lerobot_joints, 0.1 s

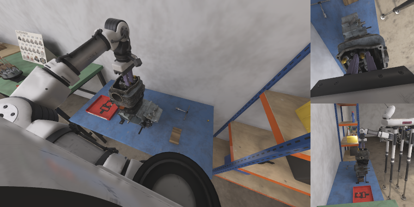R joints -94 105 73 102 -108 -103 82, 596 309 454, 0 0 -100, -100 6 0, 22. Torso joints 665. Base. Head 21 50. Camera 242 28 792, 60 23 -77, 36 -93 0
{"j1.pos": -94.4, "j2.pos": 105.1, "j3.pos": 73.4, "j4.pos": 101.9, "j5.pos": -108.4, "j6.pos": -102.6, "j7.pos": 81.8, "grip.pos": 20, "t1.pos": 664.7, "forward.pos": 0.0, "left.pos": 0.0, "turn_left.pos": 0.0, "pan.pos": 21.3, "tilt.pos": 49.9}

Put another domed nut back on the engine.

{"j1.pos": -94.4, "j2.pos": 105.1, "j3.pos": 73.4, "j4.pos": 101.9, "j5.pos": -108.4, "j6.pos": -102.6, "j7.pos": 81.7, "grip.pos": 22, "t1.pos": 664.7, "forward.pos": 0.0, "left.pos": 0.0, "turn_left.pos": 0.0, "pan.pos": 21.4, "tilt.pos": 49.9}
